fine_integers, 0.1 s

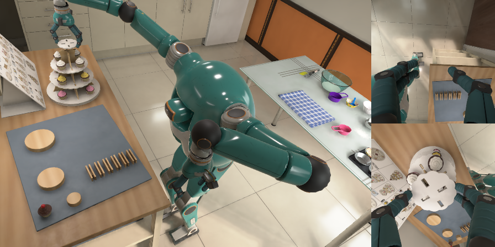R 467 -562 287, 1 0 -100, -86 50 -1, 83, tips 0 -50 146, 12 50 146, -12 50 146. L 293 381 284, 0 1 -100, 100 1 0, 60, tips 0 39 145, 12 -38 147, -12 -38 146. Base. Camera 602 732 981, -41 -60 -69, -88 45 13
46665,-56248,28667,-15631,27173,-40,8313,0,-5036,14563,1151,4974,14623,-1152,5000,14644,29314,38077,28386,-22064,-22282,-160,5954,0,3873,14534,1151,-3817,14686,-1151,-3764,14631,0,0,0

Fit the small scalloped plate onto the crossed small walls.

46784,-56218,28638,-15651,27202,-36,6835,0,-4048,14562,1151,4235,14634,-1152,4281,14660,29416,38094,28356,-22072,-22288,-155,5951,0,3901,14537,1151,-3753,14618,-1151,-3798,14634,35,-12,14
